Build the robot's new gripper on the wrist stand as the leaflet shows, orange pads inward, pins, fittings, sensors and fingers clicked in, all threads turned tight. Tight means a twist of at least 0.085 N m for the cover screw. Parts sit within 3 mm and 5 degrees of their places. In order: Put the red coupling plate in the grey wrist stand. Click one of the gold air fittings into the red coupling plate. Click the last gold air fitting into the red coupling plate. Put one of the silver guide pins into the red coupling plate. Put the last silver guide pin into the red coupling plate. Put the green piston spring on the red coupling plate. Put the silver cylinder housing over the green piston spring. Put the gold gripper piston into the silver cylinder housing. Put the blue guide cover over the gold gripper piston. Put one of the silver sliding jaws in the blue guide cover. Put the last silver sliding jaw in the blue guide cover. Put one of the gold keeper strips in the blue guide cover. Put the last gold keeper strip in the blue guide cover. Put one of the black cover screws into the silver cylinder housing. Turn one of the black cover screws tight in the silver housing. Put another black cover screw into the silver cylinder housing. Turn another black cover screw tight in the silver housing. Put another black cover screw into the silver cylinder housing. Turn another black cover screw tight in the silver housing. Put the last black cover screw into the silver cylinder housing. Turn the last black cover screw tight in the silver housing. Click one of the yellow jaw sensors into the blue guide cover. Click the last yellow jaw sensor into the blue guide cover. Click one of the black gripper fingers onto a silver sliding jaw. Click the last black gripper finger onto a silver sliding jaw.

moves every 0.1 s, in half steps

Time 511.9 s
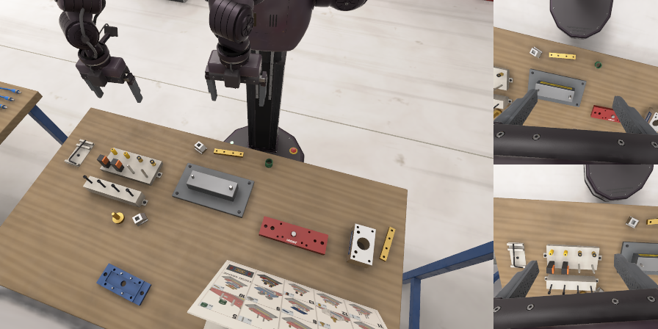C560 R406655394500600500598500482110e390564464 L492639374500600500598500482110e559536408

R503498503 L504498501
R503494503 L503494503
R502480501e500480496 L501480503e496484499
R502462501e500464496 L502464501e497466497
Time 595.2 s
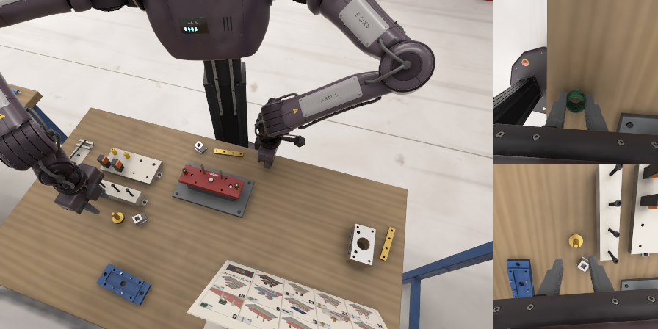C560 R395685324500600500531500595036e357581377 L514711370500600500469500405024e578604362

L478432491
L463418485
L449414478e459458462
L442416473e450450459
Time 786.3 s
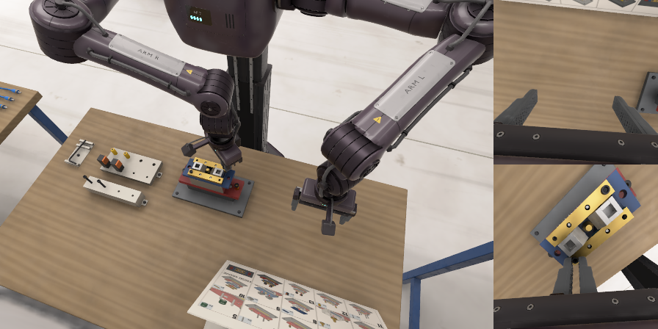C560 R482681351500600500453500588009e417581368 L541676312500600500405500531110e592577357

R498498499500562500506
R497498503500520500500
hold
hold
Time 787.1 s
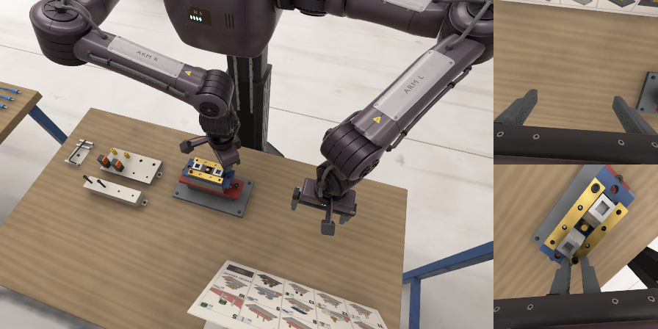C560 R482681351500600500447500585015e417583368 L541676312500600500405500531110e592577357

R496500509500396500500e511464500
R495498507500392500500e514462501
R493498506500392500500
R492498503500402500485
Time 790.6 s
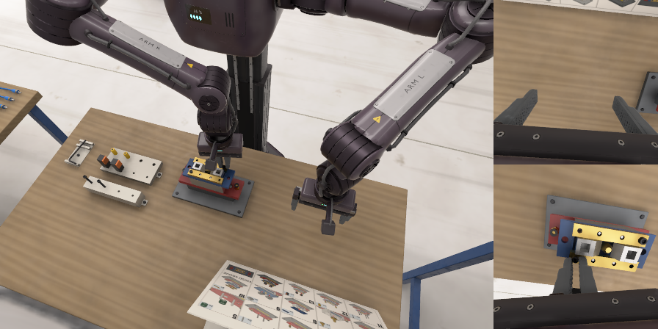C560 R481681352500600500401500517009e420573369 L541676312500600500405500531110e592577357

R504500500500606500500
R503500499500606500500e493534497
R501500498498608499500
R501500498498600499510
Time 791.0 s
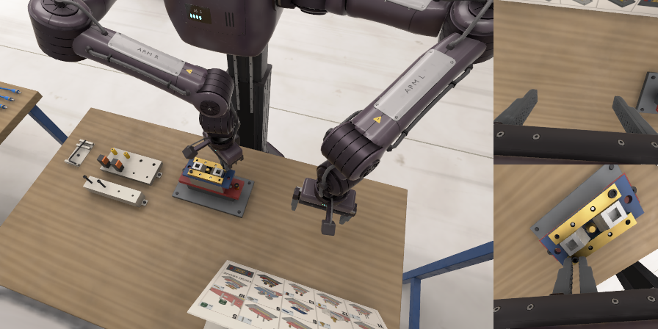C560 R482681351500600500445500584009e417581368 L541676312500600500405500531110e592577357

R498500499500560500506
R497500503500520500500
hold
hold
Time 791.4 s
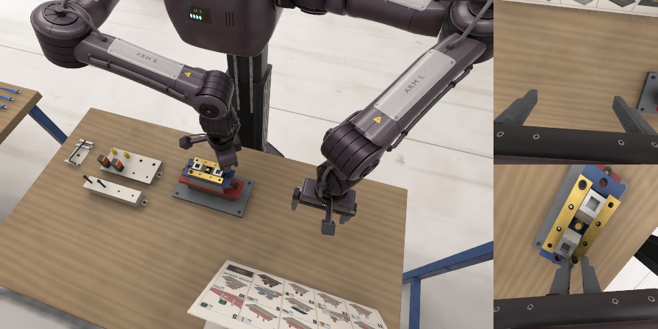C560 R482681350500600500470500595015e416584368 L541676312500600500405500531110e592577357

hold
R499498502500492500500
R499498504500454500500
R497498507500414500500e509468499
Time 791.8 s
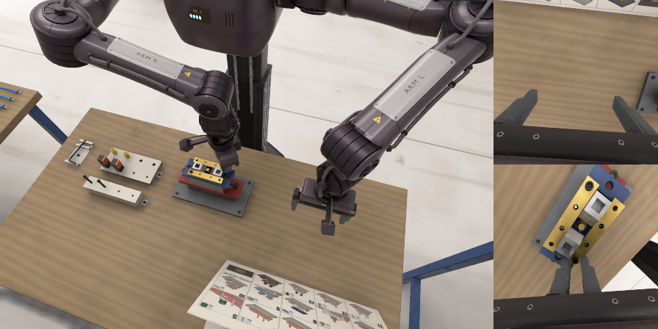C560 R482681351500600500456500590015e417583368 L541676312500600500405500531110e592577357

R496498509500396500500e511464500
R495498507500392500500e514462501
R493498506500392500500
R492498503500402500485
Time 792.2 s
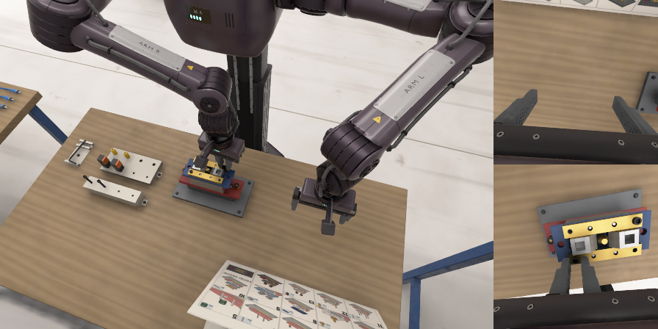C560 R481681351500600500404500529015e419574369 L541676312500600500405500531110e592577357

R495498502500440500500
R499498504500480500500
hold
hold
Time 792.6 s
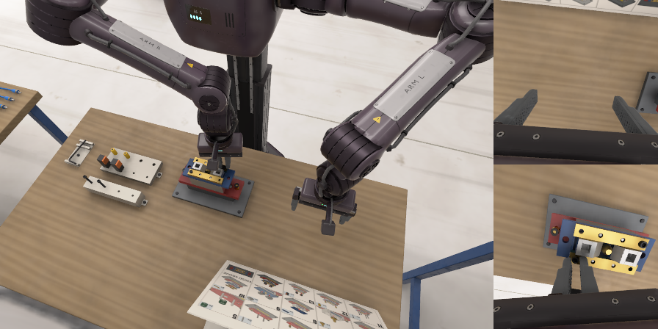C560 R481681352500600500400500502009e420572369 L541676312500600500405500531110e592577357

hold
R499498502500508500500
R501498503500546500500
R504500501498586499500
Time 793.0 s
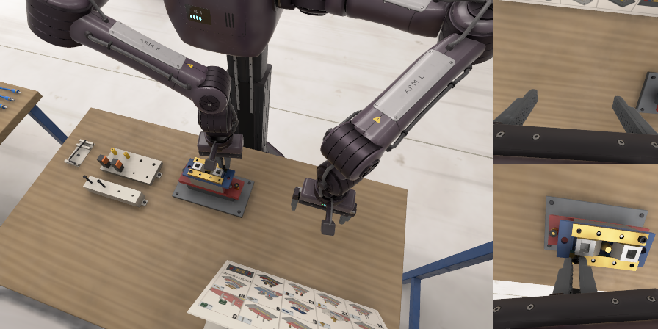C560 R481681352499600500402499518009e420574369 L541676312500600500405500531110e592577357

R504498500498604499500
R503498499501606498500e490532498
R503498499501606498500
R501498498498600499510
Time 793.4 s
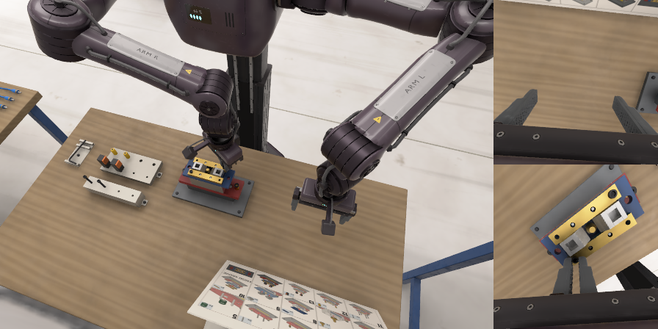C560 R482681351500600501445500583009e417581368 L541676312500600500405500531110e592577357

R500498500499562502506
R499498504500520500500
hold
hold
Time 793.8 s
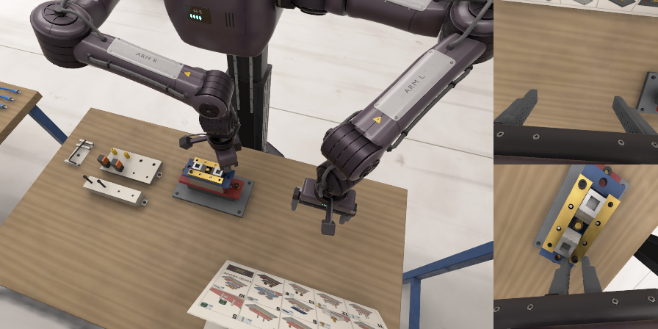C560 R482681351500600500470500595015e416584368 L541676312500600500405500531110e592577357

hold
R499500502500492500500
R497500503500454500500
R495498507500414500500e511470500
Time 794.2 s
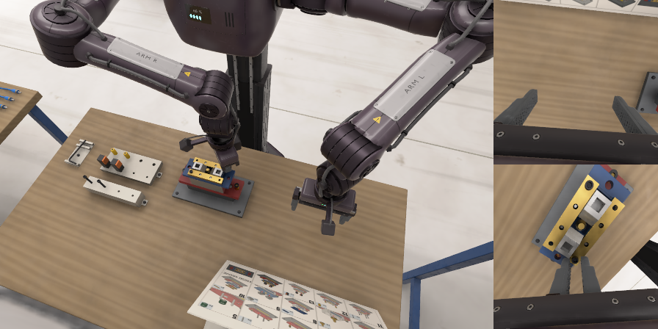C560 R482681351500600500456500590015e416583368 L541676312500600500405500531110e592577357

R495498507500396500500e517460500
R495498507500392500500
R495498507500394500500
R493498506500402500485
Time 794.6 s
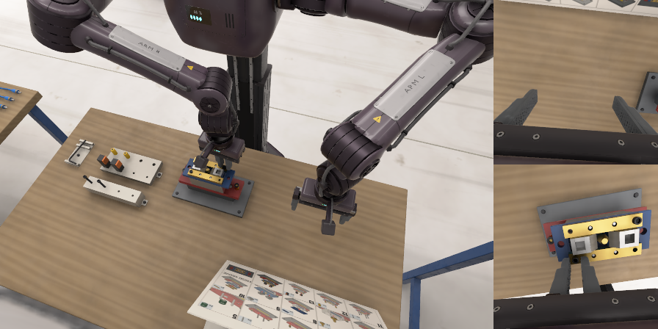C560 R481681352500600500404500529015e419575369 L541675312500600500405500531110e592577357

R495498502500438500500
hold
hold
R499500502498508499500
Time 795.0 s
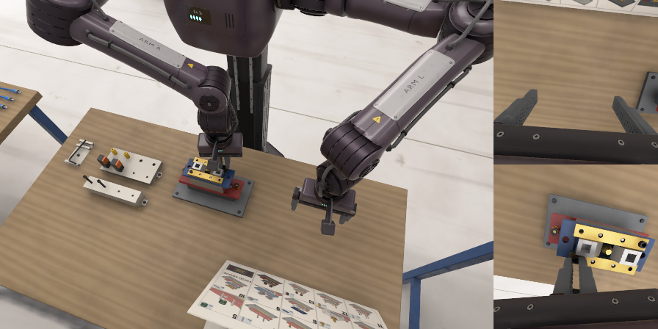C560 R481681352499600500400499502008e420572369 L541676312500600500405500531110e592577357

R501500503498546499500
R504500501500586500500
R504500500501604498500e493532497
R503500499499608497500
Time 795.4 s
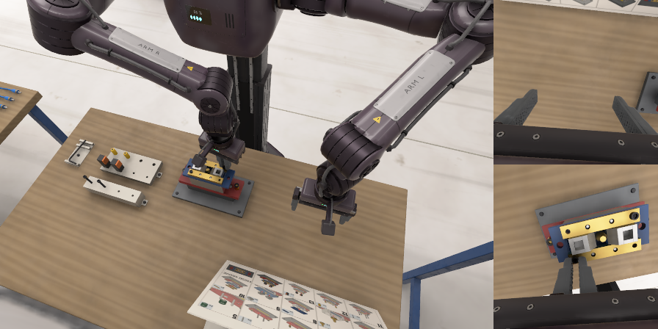C560 R482681351500600500416500554008e418577369 L541676312500600500405500531110e592577357

R503500499498608499500
R501498498500598500510
R500498500500560500506
R499498504500520500500
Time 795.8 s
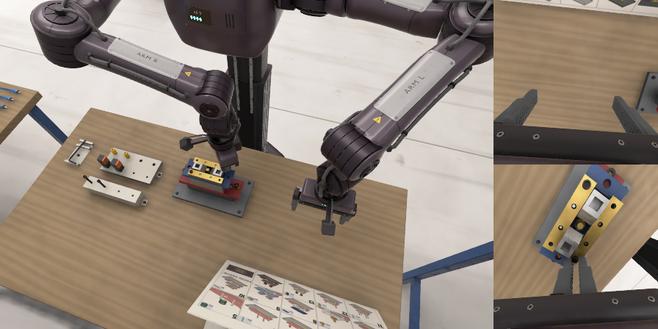C560 R482681350500600500468500595008e416584368 L541676312500600500405500531110e592577357

hold
R499500504500492500500
R499500504500454500500
R496498505500414500500e509470499
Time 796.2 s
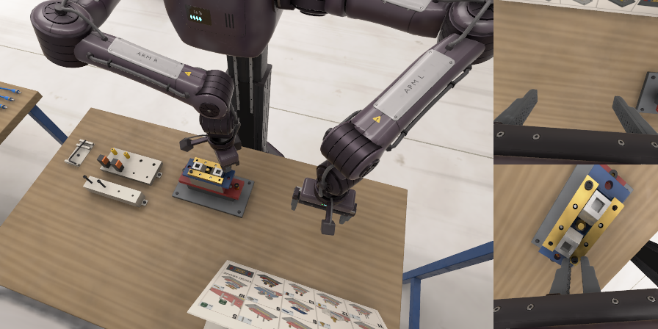C560 R482681351500600500455500590014e417583368 L541676312500600500405500531110e592577357

R495498507500396500500
R494498509500392500500
R494498509500392500500
R492498503500402500486e514464503
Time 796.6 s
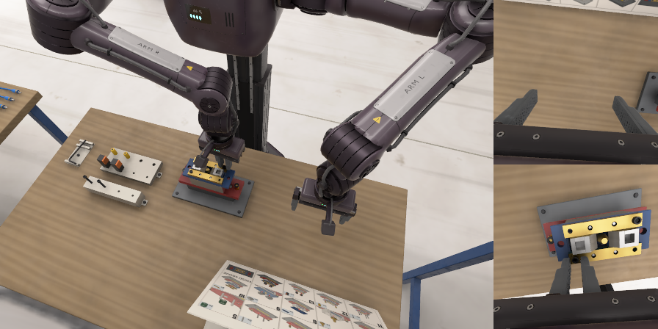C560 R481681352500600500404500529014e419575369 L541676312500600500405500531110e592577357

R495500502500440500500
R497498503500480500500
R499498504
R499498504500508500500
